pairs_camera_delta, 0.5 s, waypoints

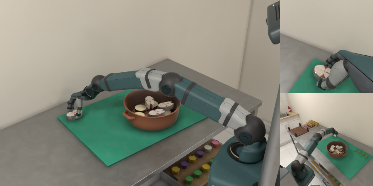R -315 96 1859, -30 91 30, -57 -42 70, 51, tips 15 13 125, 21 80 126, 4 79 125. Base. Camera 1080, 0 -86 -52

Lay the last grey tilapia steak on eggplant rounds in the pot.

position x=+0 y=+4 z=+2 rotation rx=+0.1 ry=+0.1 rz=+0.0 grip=-25 thumb thumb_x=+0 thumb_y=+9 thumb_z=+0 index index_x=+0 index_y=-12 index_z=+0 middle middle_x=+0 middle_y=-10 middle_z=+0 | base forward=+0 left=+0 turn_left=+0.0
